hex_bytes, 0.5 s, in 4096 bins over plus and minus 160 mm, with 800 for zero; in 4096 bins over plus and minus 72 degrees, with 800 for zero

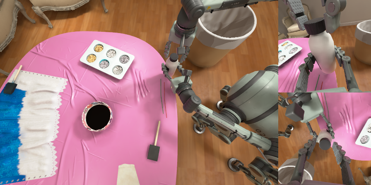R 136 535 362, 0 100 0, -91 -1 40, 56. L 133 631 372, -23 31 92, 97 0 25, 54. Camera 732, -4 94 34, 100 4 0

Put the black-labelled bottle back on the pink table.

7A66BF50A6B785C8028437D06DD74385F8017E19CB
